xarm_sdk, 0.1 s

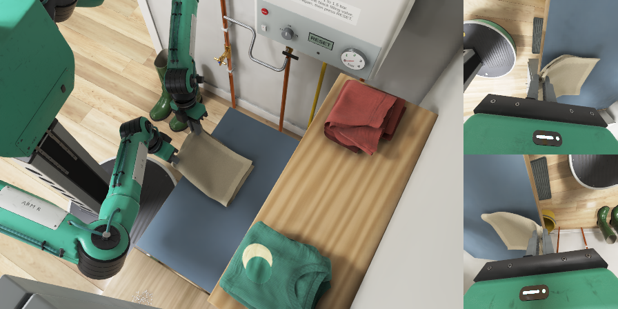R 390 94 985, 29 12 -95, -95 20 -26, 8. L 413 215 985, 20 -21 -96, 95 -21 24, 10. Base. Camera 816 -273 2142, -20 35 -91, 92 38 -6
right.set_servo_cartesian([390.3, 93.8, 985.4, -164.7, 9.8, -99.2])
right.set_gripper_position(62)
left.set_servo_cartesian([413.3, 214.6, 984.6, 165.7, 9.2, 75.4])
left.set_gripper_position(75)
base.move(0.0, 0.0, 0.0)

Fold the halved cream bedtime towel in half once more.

right.set_servo_cartesian([392.0, 93.3, 992.9, -166.0, 9.8, -99.4])
right.set_gripper_position(38)
left.set_servo_cartesian([414.3, 214.5, 992.5, 166.4, 9.4, 75.4])
left.set_gripper_position(45)
base.move(0.2, 0.0, 0.0)
